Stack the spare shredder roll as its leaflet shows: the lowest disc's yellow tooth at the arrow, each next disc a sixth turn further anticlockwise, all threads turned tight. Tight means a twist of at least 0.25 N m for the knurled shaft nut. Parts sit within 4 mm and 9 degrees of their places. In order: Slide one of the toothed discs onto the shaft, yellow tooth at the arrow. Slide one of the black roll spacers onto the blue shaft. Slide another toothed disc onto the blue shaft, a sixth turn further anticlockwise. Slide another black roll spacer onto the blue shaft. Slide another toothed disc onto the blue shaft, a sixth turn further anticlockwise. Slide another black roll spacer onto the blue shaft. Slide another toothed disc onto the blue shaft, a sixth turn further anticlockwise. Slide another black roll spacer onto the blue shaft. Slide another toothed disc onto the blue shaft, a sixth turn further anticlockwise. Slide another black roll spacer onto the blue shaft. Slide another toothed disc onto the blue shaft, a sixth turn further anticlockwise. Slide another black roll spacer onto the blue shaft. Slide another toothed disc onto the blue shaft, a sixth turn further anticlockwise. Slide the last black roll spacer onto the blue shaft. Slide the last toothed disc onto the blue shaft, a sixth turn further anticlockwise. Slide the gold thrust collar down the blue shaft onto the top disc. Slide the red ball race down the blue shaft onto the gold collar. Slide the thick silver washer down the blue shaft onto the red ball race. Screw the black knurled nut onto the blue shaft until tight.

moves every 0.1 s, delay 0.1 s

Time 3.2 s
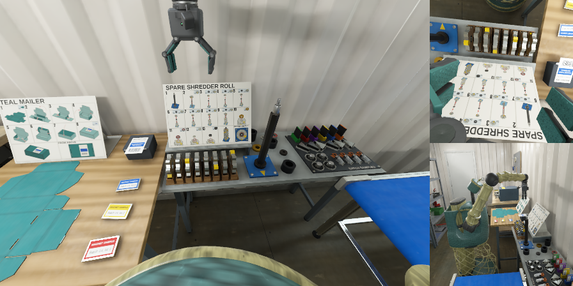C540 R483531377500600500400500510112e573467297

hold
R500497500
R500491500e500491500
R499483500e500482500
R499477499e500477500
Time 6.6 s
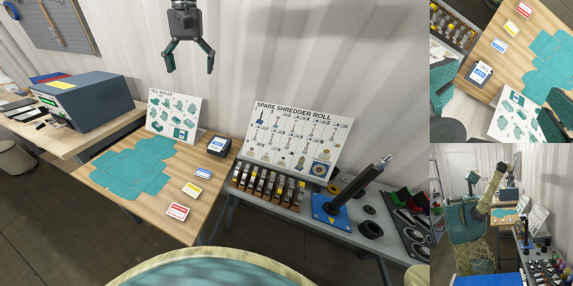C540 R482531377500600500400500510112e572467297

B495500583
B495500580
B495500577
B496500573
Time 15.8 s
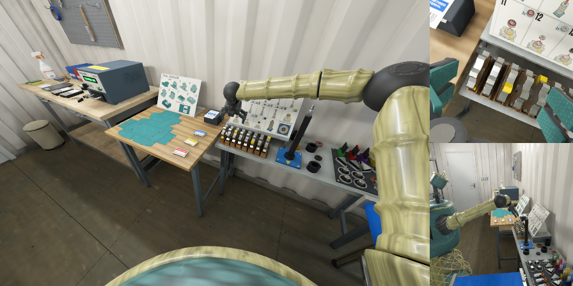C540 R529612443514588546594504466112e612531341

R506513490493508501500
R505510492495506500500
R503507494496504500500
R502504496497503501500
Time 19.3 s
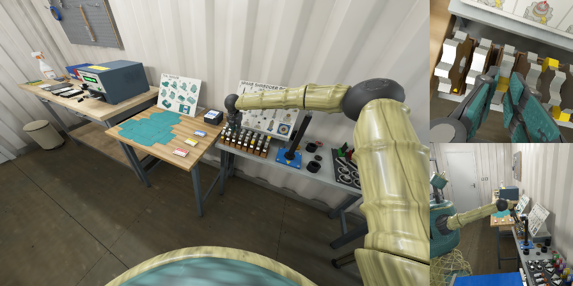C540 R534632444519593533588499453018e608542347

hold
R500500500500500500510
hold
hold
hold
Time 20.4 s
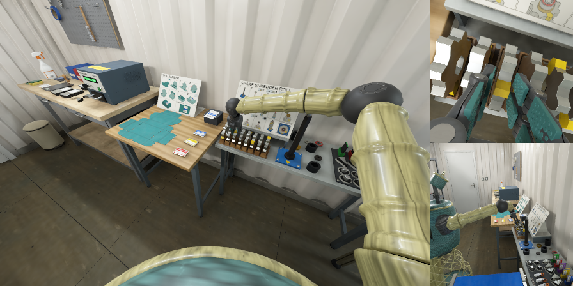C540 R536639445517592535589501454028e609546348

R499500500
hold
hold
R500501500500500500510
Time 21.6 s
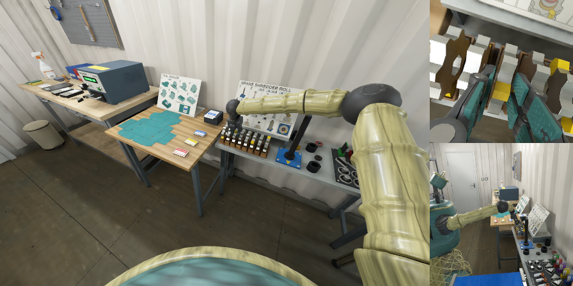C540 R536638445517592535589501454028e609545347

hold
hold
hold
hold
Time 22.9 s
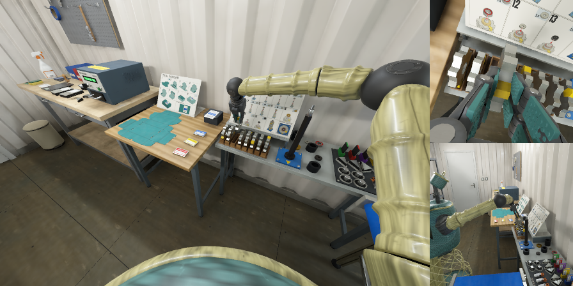C540 R538608443522591535590495457018e610529341

R523442478504490480500
R526446475504488478500
R529453474503487477500
R531454473503488476500
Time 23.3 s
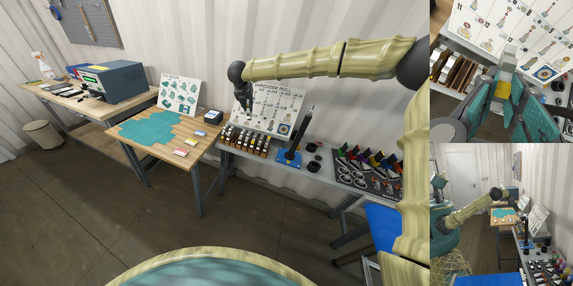C540 R548585434540581544591471470018e612513330

R532456473503488475500
R533459472503487475500
R537466473503487475500
R541473474503488476500
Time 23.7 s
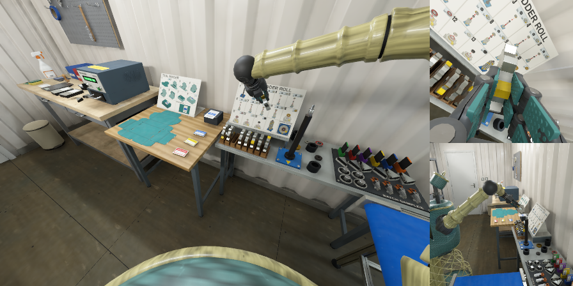C540 R562568423555562556580442485018e618499316

R544479475503488476500
R546483475503488476500
R549487475503488475500e533496460
R551491476503489475500e535501459
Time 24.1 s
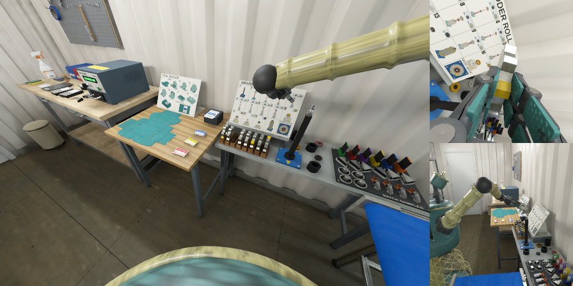C540 R581560413561538570557418495018e629492299

R552496478503489476500e535505459
R548500479503489477500e534508459
R539509482503489477500
R529519486503490478500
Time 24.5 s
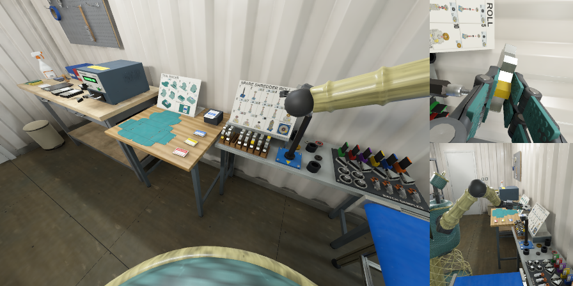C540 R603559404556514582526403499018e645494281

R517524492503492482500
R507521496502495488500
R501511498502497494500
hold
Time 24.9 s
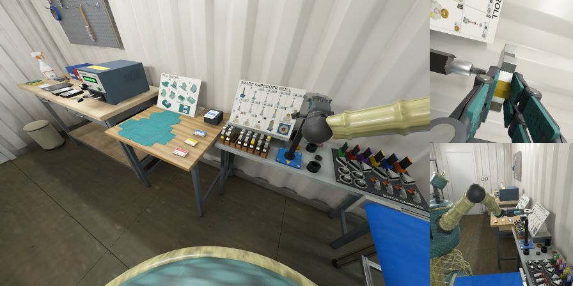C540 R612568400546499589501400498018e652500277

hold
R499497499
R499499499
R498508499502501498500
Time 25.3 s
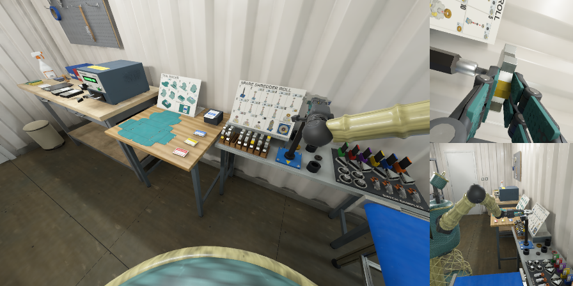C540 R612569400545498589500400498018e652500277

R497519498502502498500
R497528499502502499500
R498530500
R499524499502501499500
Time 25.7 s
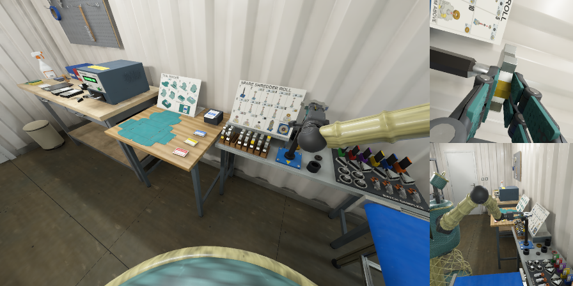C540 R611577400547497588499400497018e652503284

R499517499
R498513499
R499515499
R501525499
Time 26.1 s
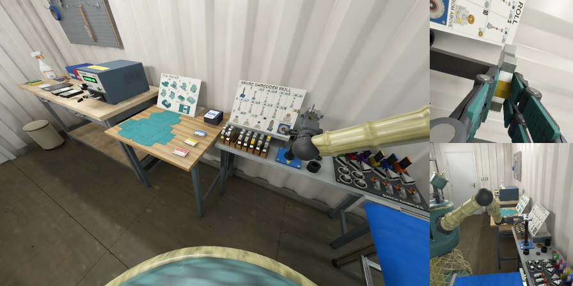C540 R611587400547496588499400497018e651508291

R500534499
R500544499
R500549499
R500551499
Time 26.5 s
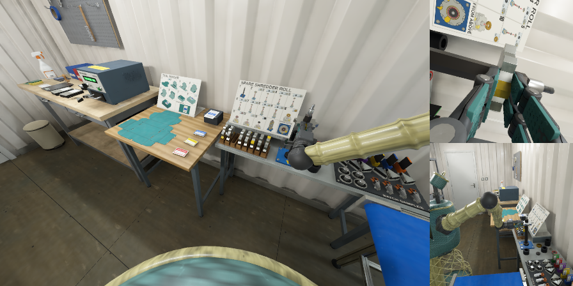C540 R611602400547497588499400497018e650516300

R500552499
R500552499
R500551499
R500551499
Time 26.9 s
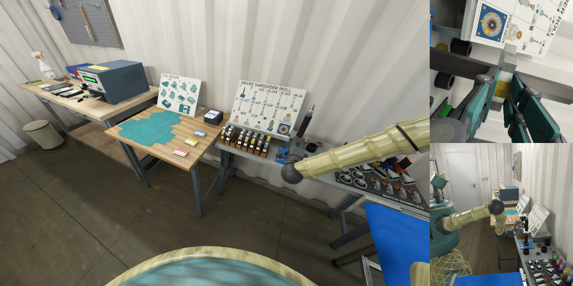C540 R611625400548497588499400497018e648531314

R500550499
R499543499
R499533499
R499521500499500501500
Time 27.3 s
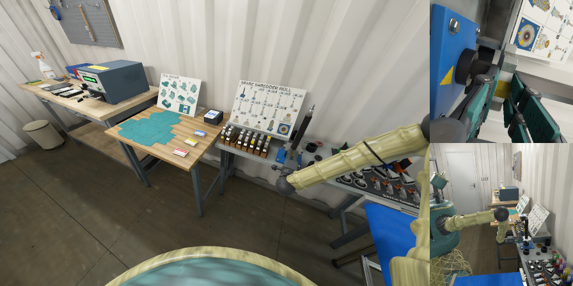C540 R611647400547497588499400497018e645548324

R499512500498500502500
R499504500
R500502499500500500510
R499501499499500500505
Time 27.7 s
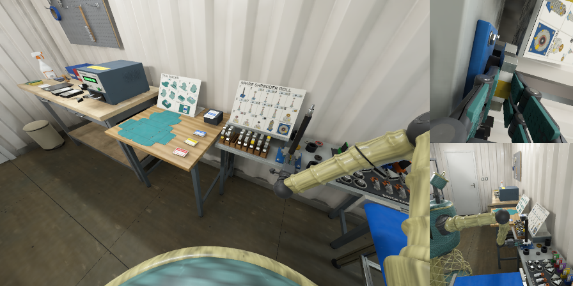C540 R611654400548500588501400499018e644553327

R499500499
hold
hold
hold
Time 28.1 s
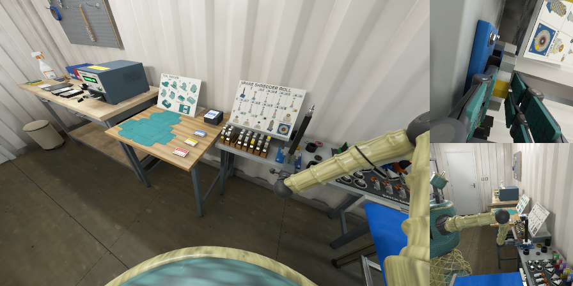C540 R611654400548501588501400500023e644552327

hold
R494501489
R488500478500500501505
R487498473500500504500
R490494475500499509513
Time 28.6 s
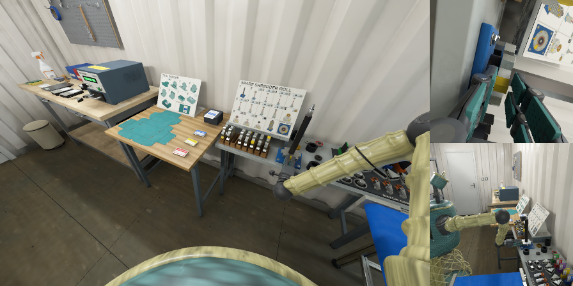C540 R609654396548501588502400500025e644553326

R497490482500498516500e522489475
R505486491500498522512
R511484498500498525500
R515484502499498527513
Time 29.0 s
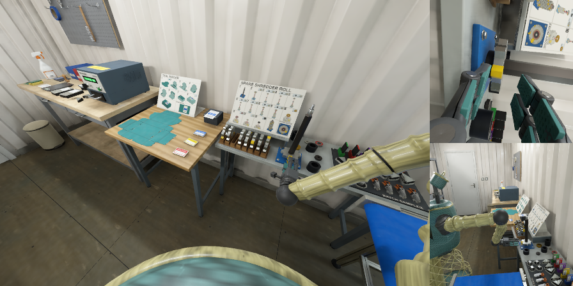C540 R607650388545511589523403501048e654549316

R517484505499498528500
R517484505499498528510
R519485504500498528500
R521487503500499529507
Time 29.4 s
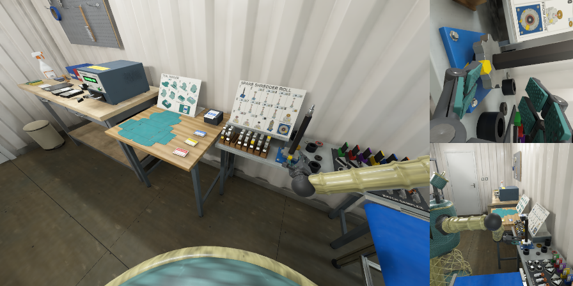C540 R614644390535529589559420503069e670546291

R524490502500501529500
R528493502500502528500
R533498501500504527500
R536502499500506527500
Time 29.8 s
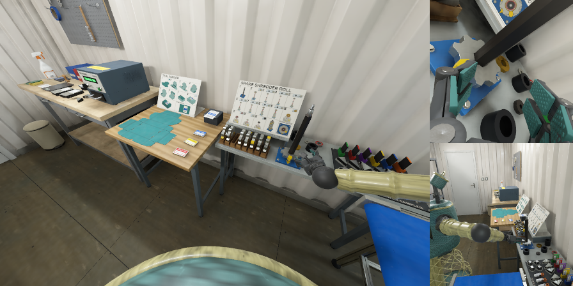C540 R625639391521541589587451502076e682554264

R537506499500508526500
R534508499500508524500
R523511499500506519500
R511511499500504514500
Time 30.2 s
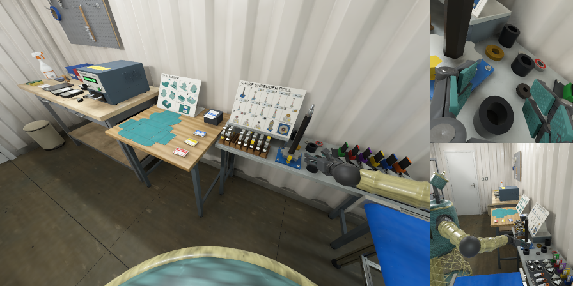C540 R640641391513548587599488492076e687565246

R504508500500502507500
hold
hold
hold
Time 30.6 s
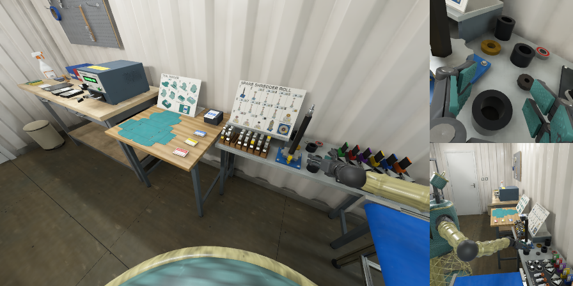C540 R643645391510550586599501488076e688568243

hold
hold
R498499500
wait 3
R499504499
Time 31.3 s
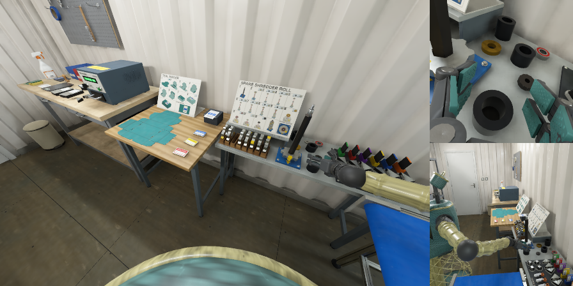C540 R643645391510550586599501488076e688568243

R499509499
R499512499
R499511499500501500500
R499507499
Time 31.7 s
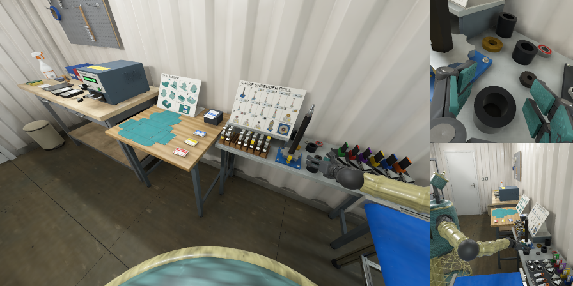C540 R643648391510550586599500488076e688568245

R499503499499500500460
R500501499500500500460
R500500500500500500460
R500501500500500500460
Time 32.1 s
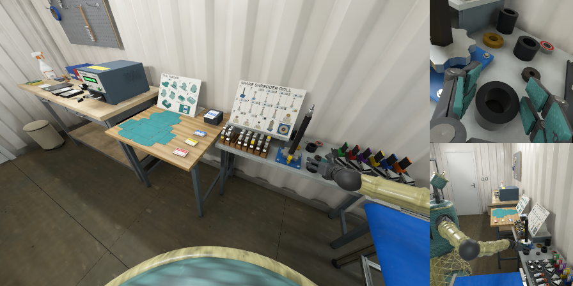C540 R643650390510550586599501488058e688569246

R500501500500500500490
R500501500500500500490
R500501500500500500490
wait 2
R499490500
R499476501
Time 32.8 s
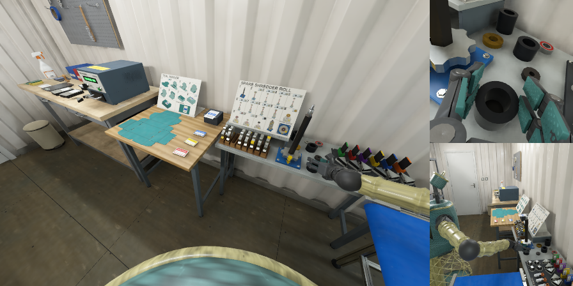C540 R643650390510550586599501488058e688569246

R497458502500501500500
R493445502500503500500
R489438503500504500500
R488437505500505500500
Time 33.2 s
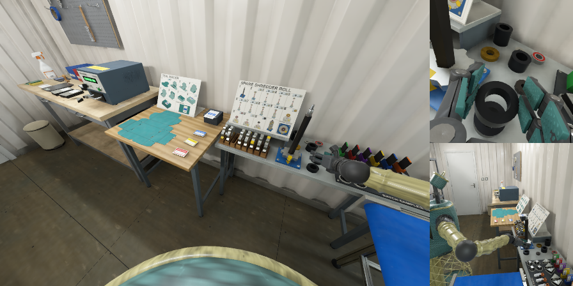C540 R642635391512550586599501486058e688567241

R488437506500505500500
R487437506500505499500
R487436505501505499500
R487436505501505500500
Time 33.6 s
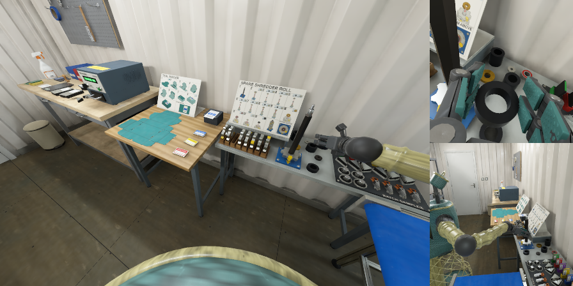C540 R637609393518550584598501479058e687558242

R487436505500505500500
R487437506500505499500
R485438510500505499500
R482441515500504500500e483457520
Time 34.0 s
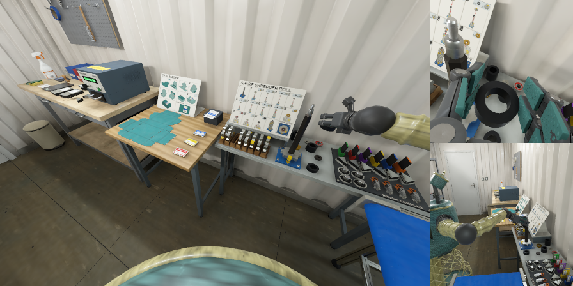C540 R632582395524550583596501472058e683543246

R478450523501501500500e482464526
R476460530501499500500e481467530
R477473530501498500500
R479486526501497500500
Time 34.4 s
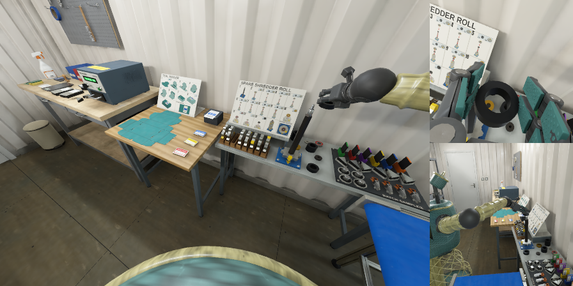C540 R623561404526550582595501469058e675526257

R486501517501497499500
R493513508500497500500
R498514502
R500506500
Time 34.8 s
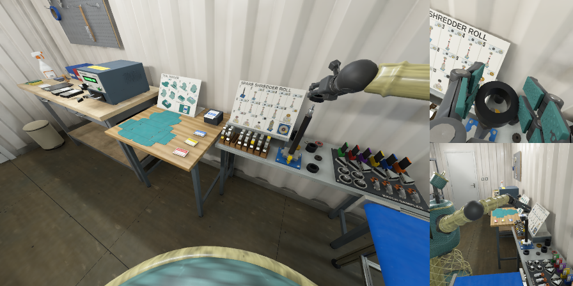C540 R617561412523550583596500473058e671521265

hold
hold
hold
hold
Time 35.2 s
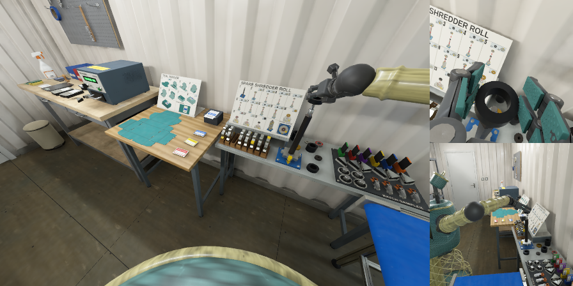C540 R617562412523550583596501473058e671521265

R500499499
hold
hold
hold
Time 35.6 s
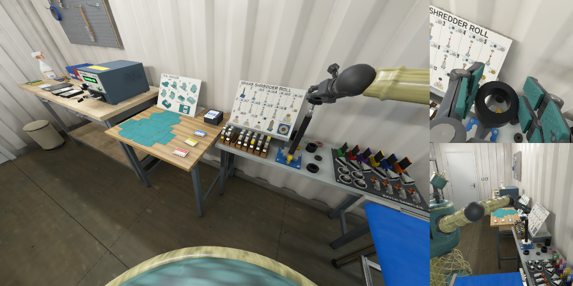C540 R617562412523550583596501473058e671522265

R499509499
R499520499
R499529499
R499532500
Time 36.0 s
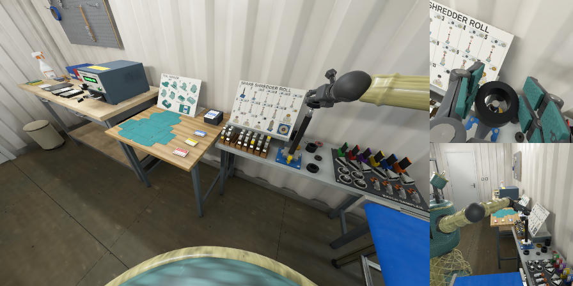C540 R617568412523550583596501473058e672523265

R499530499
R499526499
R499526499
R499530499
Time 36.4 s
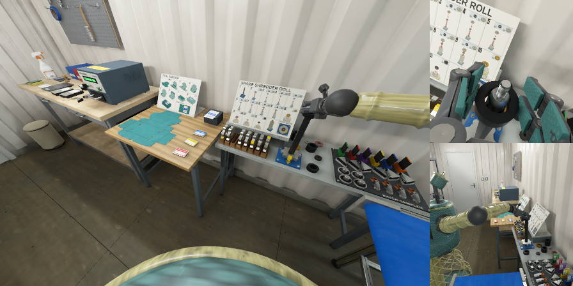C540 R617581412523550584596501473058e673528268

R500538499
R500545499
R499549500
R499550500
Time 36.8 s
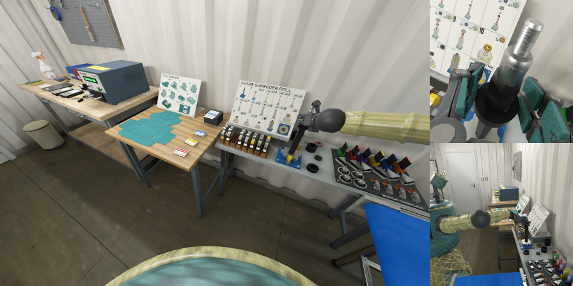C540 R617599412523550583596501473058e674534272

R499550499
R499550498
R499550499
R499549499
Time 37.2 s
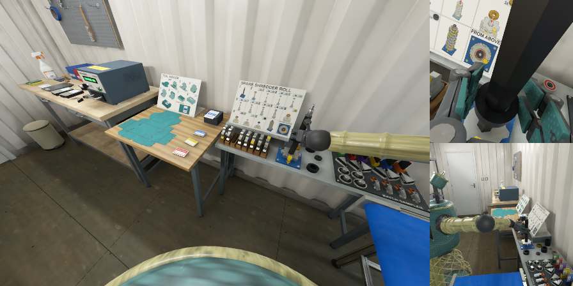C540 R617621412523550583596501473058e675542279

R499544499
R499538499
R499527499
R499517499
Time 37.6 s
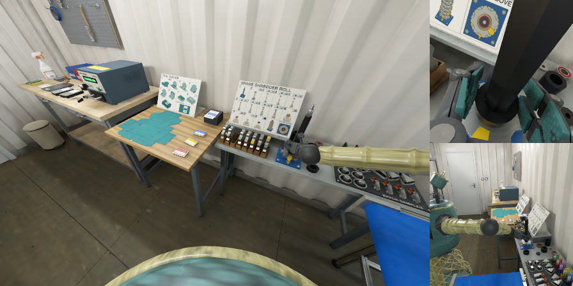C540 R617640412523550583596501473058e674551285

R499507499
R499503499499500500518
hold
hold
